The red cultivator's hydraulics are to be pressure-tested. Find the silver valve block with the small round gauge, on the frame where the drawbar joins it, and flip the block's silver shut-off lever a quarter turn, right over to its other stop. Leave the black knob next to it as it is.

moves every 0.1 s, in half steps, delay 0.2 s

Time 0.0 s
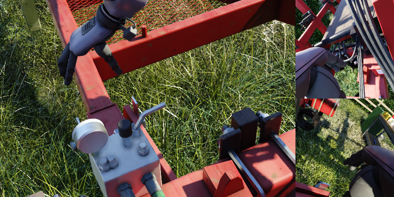C545 R455685458500600499401500486096t515488623i526605624m505606625r484606622l460602603e428634526 L667594467500600500418500557096t515512623i526395624m505394625r484394622l460398603e614606523

hold
Rm500498500
Rm500481499r501490501l500498501
Rm500456485r504458494l505476507
Rm500445462r505437467l511447495
Ri500499500m500459456r504449447l512440467
Rm500482469r501478457l507462453
Rr500496479l502489466
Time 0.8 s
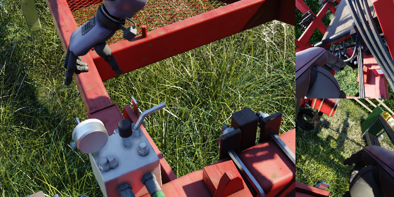C545 R455685458500600499401500486074t515488623i526605625m505548591r489543591l471548598e428634526 L667594467500600500418500557096t515512623i526395624m505394625r484394622l460398603e614606523

Ri500501500m500499494r500499493l499501485
Ri500499501m500500495r500500495l500501494
R506498500498496499500t500503501i499492501
R517494499494488500500t500507501i499488501
R530492499487478500500t500510501i499488500
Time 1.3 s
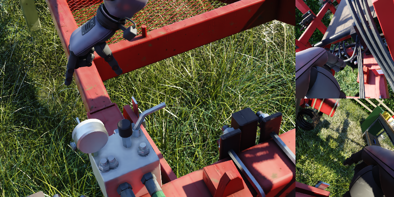C545 R456685458500600499401500485070t515488623i526602625m505544575r489540567l473538560e428634526 L666594467500600500418500557096t515512623i526395624m505394625r484394622l460398603e614606523

R539488495484470499500t500511501i499490500
R544484492481466501500t500510500i499490500
R545484491480464502500t500511500i499489500
R545484491480464504500t500511500i499489500
R543482488479466506500t500511500i499489500
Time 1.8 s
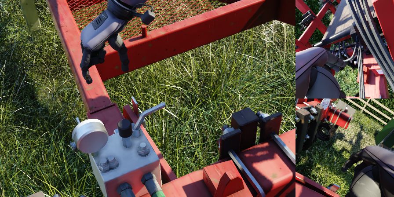C545 R466682456502599486408496460044t515504625i524583626m505544574r489540566l473538560e437636539 L667594467500600500418500557096t515512623i526395624m505394625r484394622l460398603e614606523

R544482486479466506500t500510500i499490500
R543482484479466508500t500509500i500495500
R539480481478466510500t500508500i500496500
R536480477478466510500t500498500i500497500
R533480474479468513500t500508498i499487497m500500498r500500498l500500498
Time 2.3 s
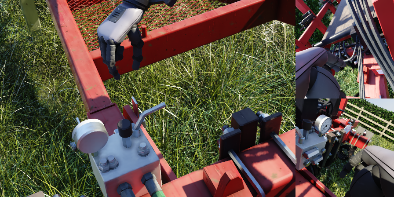C545 R476677452502595469425481436023t515519625i523571626m505544574r489540566l473538560e449635554 L667594467500600500418500557096t515512623i526395624m505394625r484394622l460398603e614606523

R528480471479468514500t500501500i500499500m500499500r500500499l500500499
R526478468479468514500t500502500i500501500m500500501
R521476465479468514500t500501500i501507501m500500501r500500501l500500501
R514476462480470517500t500502500
R508478459480470519500
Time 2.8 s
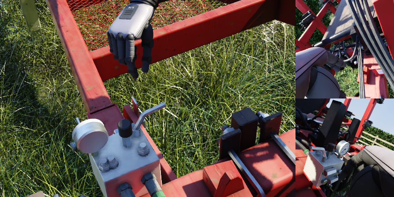C545 R484671443502588453449460424019t515522624i522567625m505543574r489540565l473538559e452635557 L667594467500600500418500557096t515512623i526395624m505394625r484394622l460398603e614606523

R504480459479470521500
R500480458481470521500
R496482463483476520500
R494486471487482517500
R495492482490488512500
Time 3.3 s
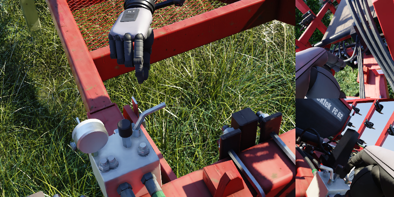C545 R484665433500579439478440423018t515524624i522570625m505544574r489540566l473538560e442635550 L666594467500600500418500557096t515512623i526395624m505394625r484394622l460398603e614606523

hold
hold
hold
R510496486
R521492473
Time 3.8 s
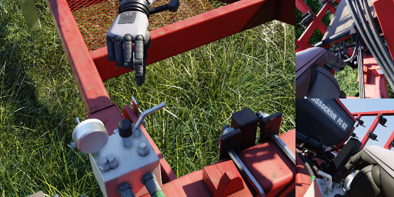C545 R484664430499577436486436424018t515524624i522570625m505544574r489540566l473538560e439635548 L667594467500600500418500557096t515512623i526395624m505394625r484394622l460398603e614606523

R529492459
R530500455498500499500
R530508450
R529516452
R524530461
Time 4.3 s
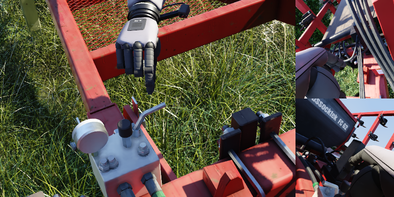C545 R490664420499576435485435425018t515524624i522570625m505544574r489540566l473538560e447639539 L667594467500600500418500557096t515512623i526395624m505394625r484394622l460398603e614606523

R516542474
R508542488
R501532498498500499500
R495518509
R491510516500498500500
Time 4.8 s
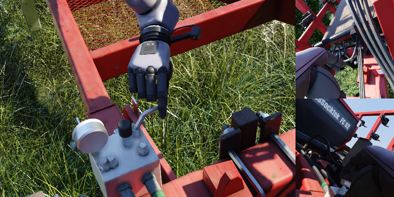C545 R494672414500575434485435425018t515524624i522570625m505544574r489540566l473538560e454640534 L667594467500600500418500557096t515512623i526395624m505394625r484394622l460398603e614606523

R492502520
R489500522502496501500
R489500524502496501500
R484500526502494501500i500497500
R476504530502494501500i500493499
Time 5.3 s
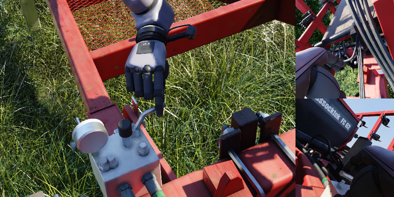C545 R492673418501576435487435425021t515524624i523575626m505544574r489540566l473538560e450639538 L667594466500600500418500557096t515512623i526395624m505394625r484394622l460398603e614606523

R470504531502494501500i499490499
R464504529504496501500i499488498
R459504525504496501500i499487498
R457506518504496501500i499486498
R456506514504496499500i499487498
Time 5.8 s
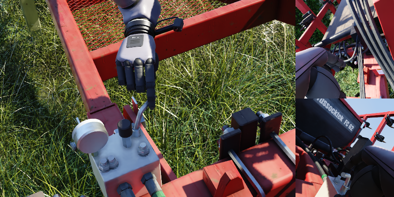C545 R487673424505577436492437423020t515524624i523574626m505544574r489540566l473538560e439636541 L667594467500600500418500557096t515512623i526395624m505394625r484394622l460398603e614606523

R456506508504496499500i499487498
R459508504504496501500
R462508501i499491498
R467506498502500501500
R473506498502500501500i500497499
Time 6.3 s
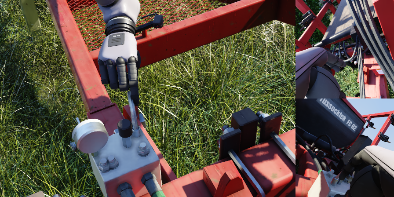C545 R479674426508578438496438422015t515524624i522564625m505544574r489540566l473538560e426632539 L667594467500600500418500557096t515512623i526395624m505394625r484394622l460398603e614606523

R478504497502500501500i500500499
Ri500502500
Ri500503501
Ri501505501
Ri501506501
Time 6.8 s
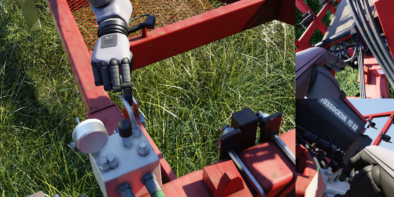C545 R477674426509578439497439421014t515524624i522563624m505544574r489540566l473538560e422631537 L667594467500600500418500557096t515512623i526395624m505394625r484394622l460398603e614606523

R486502498t500499500i501507501
R498500501500504500500t500497500i501511502
R508496507500506500500t500499500i501510502
R516490524500508500500t500496500i501513501
R521486542498512499500t500493500i501515500
R520486565498514499500t500490500i501510500
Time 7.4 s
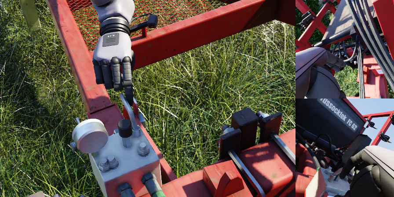C545 R478673428507578438495439421022t515522624i523574626m505544574r489540566l473538560e426632541 L666594466500600500418500557096t515512623i526395624m505394625r484394622l460398603e614606523

R517486574498514499500t500489500i501507500
R509488567500512500500t500489500i501506500
R505492554500510500500t500489500i501508500
R501496530498506499500t500489500i501509500
Rt500490500i501508500
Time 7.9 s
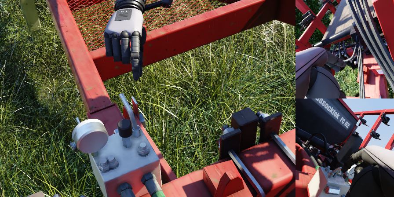C545 R482670444500578437487438423045t515506624i524588626m505544574r489540566l473538560e440630561 L667594467500600500418500557096t515512623i526395624m505394625r484394622l460398603e614606523

Rt500494500
hold
R500500500
hold
hold
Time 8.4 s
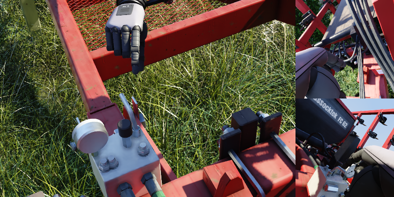C545 R482670445500577437486437423058t515496624i525596626m505544574r489540566l473538560e442629564 L667594467500600500418500557096t515512623i526395624m505394625r484394622l460398603e614606523

hold
hold
hold
hold
hold
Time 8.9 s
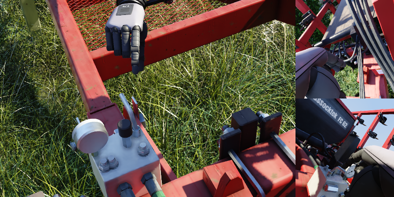C545 R482670445500577437486437423058t515496624i525596626m505544574r489540566l473538560e442629564 L667594467500600500418500557096t515512623i526395624m505394625r484394622l460398603e614606523

done
